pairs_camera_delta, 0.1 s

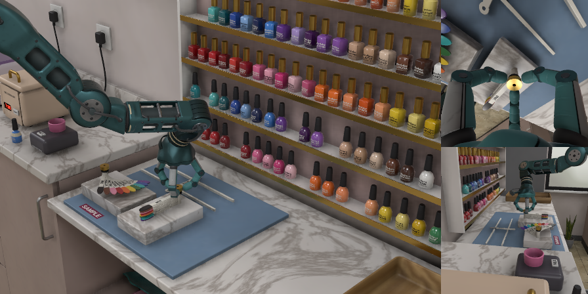R -111 118 1698, 1 91 42, 79 25 -56, 28, tips 0 -22 136, 19 11 136, -19 11 136. Base. Camera 1709, -1 -91 -43

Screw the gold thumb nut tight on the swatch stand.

position x=-1 y=-1 z=+0 rotation rx=+0.0 ry=-28.4 rz=-12.6 grip=+1 thumb thumb_x=+0 thumb_y=+0 thumb_z=+0 index index_x=+0 index_y=+1 index_z=+0 middle middle_x=-1 middle_y=+0 middle_z=+0 | base forward=+0 left=+0 turn_left=+0.0
